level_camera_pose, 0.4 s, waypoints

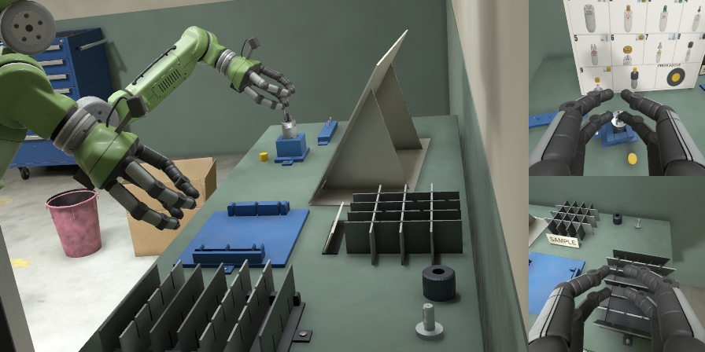R -151 301 808, 71 71 -2, -2 0 -100, 17, tips 18 -16 146, 18 17 146, -18 17 146, -18 -17 146. L 8 322 1510, 77 53 -36, -42 0 -91, 9, tips 18 13 147, 18 -13 147, -18 -13 146, -18 13 146. Base. Camera 469, -4 32 95, 99 12 0
R462575452571571498498500400017t500500500i500500500m500500500r500500500 L502581627577553464458500409009t500500500i500500500m500500500r500500500 B500500500

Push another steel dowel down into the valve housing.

Rt500499501i500500501m500500501r500500501 L501581626577553464455504411009t500501500
